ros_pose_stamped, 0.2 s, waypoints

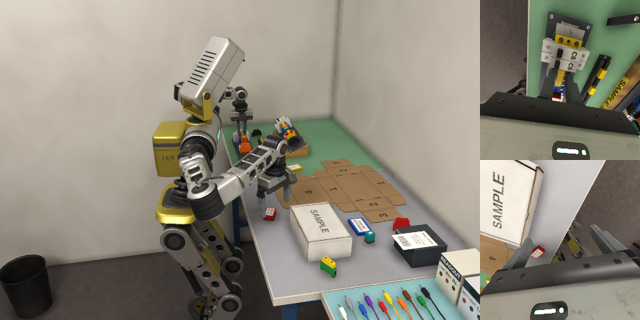R 310 -301 176, 0 0 -100, -67 -74 0, 110. L 177 570 79, 0 0 -100, 98 19 0, 21. Base. Camera 261 -1443 896, -4 90 -44, 100 3 -4
right_pose: {position: {x: 0.3103, y: -0.3012, z: 0.1756}, orientation: {x: -0.932, y: 0.361, z: 0.000, w: 0.001}}
right_gripper: {position: 0.1100}
left_pose: {position: {x: 0.1767, y: 0.5696, z: 0.0788}, orientation: {x: 0.637, y: 0.771, z: 0.000, w: 0.002}}
left_gripper: {position: 0.0206}
base: {forward: 0.0000, left: 0.0000, turn_left: 0.000}

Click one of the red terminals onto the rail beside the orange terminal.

right_pose: {position: {x: 0.3102, y: -0.3012, z: 0.1753}, orientation: {x: -0.932, y: 0.362, z: 0.000, w: 0.001}}
left_pose: {position: {x: 0.1808, y: 0.5646, z: 0.0958}, orientation: {x: 0.637, y: 0.771, z: -0.003, w: 0.002}}
left_gripper: {position: 0.0606}
